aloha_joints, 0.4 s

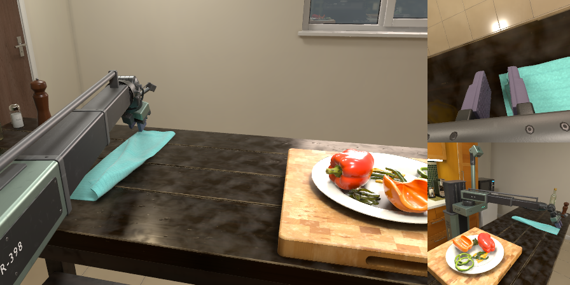R joints -14 236 233 0 -57 22, 992 226 33, 53 12 -84, -9 -98 -20, 26. Torso joints 657. Base. Camera -111 -317 453, 90 22 -38, 24 -97 -1
[-0.236, 0.236, 0.233, -0.004, -0.996, 0.381, 0.28, 0.657, 0.000, 0.000, 0.000]

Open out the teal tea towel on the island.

[-0.248, 0.236, 0.234, -0.003, -0.953, 0.395, 0.28, 0.657, 0.000, 0.000, 0.000]
